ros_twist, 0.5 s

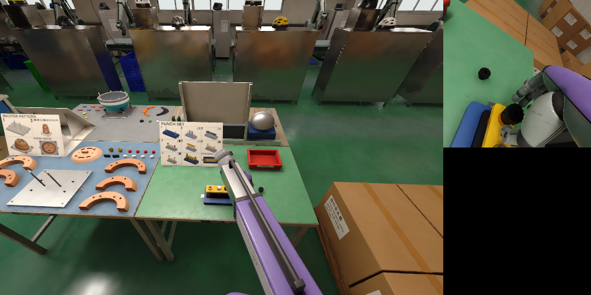R 630 172 116, 1 0 -100, -12 -99 0, 40, tips 15 20 122, 21 75 123, 4 75 123, -13 75 120, -28 76 107. Base. Camera 39 187 894, 74 13 -66, 17 -98 0

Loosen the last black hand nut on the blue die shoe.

twist: {linear: {x: -0.001, y: -0.001, z: 0.000}, angular: {x: 0.00, y: 0.00, z: -0.47}}
gripper: {position: 0.010}
thumb: {thumb_x: 0.000, thumb_y: 0.014, thumb_z: 0.000}
index: {index_x: 0.000, index_y: -0.018, index_z: -0.002}
middle: {middle_x: 0.000, middle_y: -0.015, middle_z: 0.001}
ring: {ring_x: 0.000, ring_y: -0.021, ring_z: 0.000}
little: {little_x: 0.000, little_y: -0.024, little_z: 0.000}
cmd_vel: {linear: {x: 0.000, y: 0.000}, angular: {z: 0.000}}
